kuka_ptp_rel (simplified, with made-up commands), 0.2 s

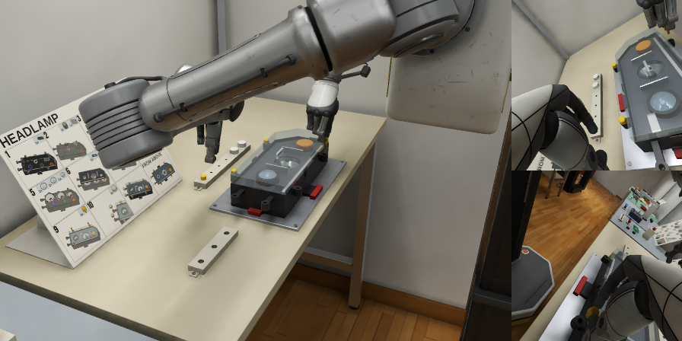R joints 59 86 -107 130 99 -19 -60, 356 -321 112, 0 0 -100, -1 100 0, 2, tips 18 37 122, 19 64 123, 7 48 68, -11 46 61. L joints 59 34 -84 109 43 -44 29, 533 -59 143, 0 0 -100, -36 93 0, 14, tips 16 -30 122, 18 -72 123, 7 -47 80, -11 -43 71. Torso joints 891. Base. Camera -32 906 694, 38 -80 -47, -90 -43 -1

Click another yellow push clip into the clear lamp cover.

R: PTP_REL {A1 -0.27, A2 -0.31, A3 -0.05, A4 -0.30, A5 -0.19, A6 0.23, A7 -0.01}
R: GRIP(0.0)
